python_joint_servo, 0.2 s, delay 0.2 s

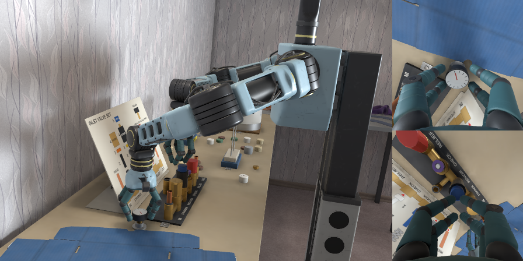R joints 71 -1 -86 83 -110 92 123, 394 100 953, 0 0 -100, -76 64 0, 7, tips 18 -11 130, 19 12 128, -19 11 129, -19 -7 128. L joints 70 58 -99 97 -105 66 73, 449 284 846, 0 0 -100, 87 49 0, 42, tips 19 29 131, 19 -29 131, -19 -29 131, -19 29 131. Torso joints 772. Base. Camera 112 1200 1348, 20 -95 -25, -97 -22 7
right.servo_j([1.234, -0.026, -1.496, 1.449, -1.923, 1.608, 2.155])
right.gripper.move(0.007)
right.move_thumb(0.018, -0.011, 0.130)
right.move_index(0.019, 0.012, 0.128)
right.move_middle(-0.019, 0.011, 0.129)
right.move_ring(-0.019, -0.007, 0.128)
left.servo_j([1.223, 1.009, -1.731, 1.701, -1.837, 1.149, 1.283])
left.gripper.move(0.042)
left.move_thumb(0.019, 0.029, 0.131)
left.move_index(0.019, -0.029, 0.131)
left.move_middle(-0.019, -0.029, 0.131)
left.move_ring(-0.019, 0.029, 0.131)
torso.move(0.772)
base.move(0.000, 0.000, 0.000)

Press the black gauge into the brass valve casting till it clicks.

right.gripper.move(0.000)
right.move_thumb(0.019, -0.010, 0.130)
right.move_index(0.019, 0.012, 0.129)
right.move_middle(-0.019, 0.010, 0.129)
right.move_ring(-0.019, -0.006, 0.128)
left.move_index(0.019, -0.030, 0.131)
left.move_middle(-0.019, -0.030, 0.131)
